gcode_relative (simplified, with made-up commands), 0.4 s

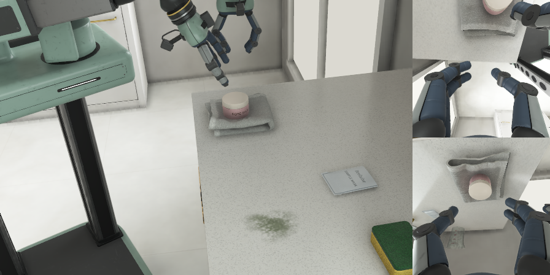R 360 429 137, 21 41 -89, -89 46 0, 84, tips 0 -51 146, 12 50 147, -12 50 147. L 260 537 130, 2 -1 -100, -43 -90 0, 36, tips 0 27 145, 12 -26 146, -12 -26 147. Camera 1273 -81 641, -75 37 -55, 49 86 -9

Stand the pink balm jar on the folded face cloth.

T1 G91 G1 X0.0 Y-0.4 Z2.3 A0.0 B0.0 C0.0 S84.9
T2 G91 G1 X0.0 Y0.0 Z0.0 A0.0 B0.0 C0.0 S35.9
